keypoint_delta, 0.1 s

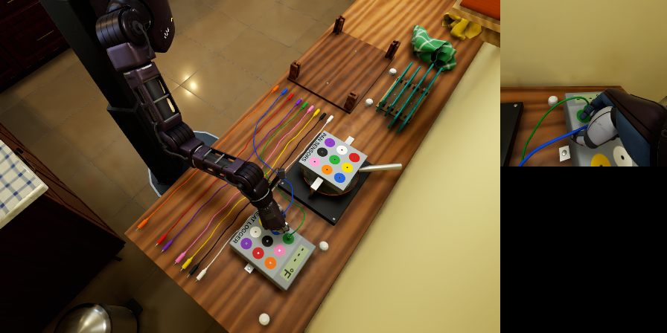R 91 843 253, 41 91 10, 23 0 -97, 13, tips 13 22 105, 13 56 105, 5 38 67, -8 34 55, -18 33 50. Base. Camera 942, -1 89 46, 100 2 0

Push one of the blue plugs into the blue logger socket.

R500513501500499496498499505t500499500i500501501m500498496l500500500
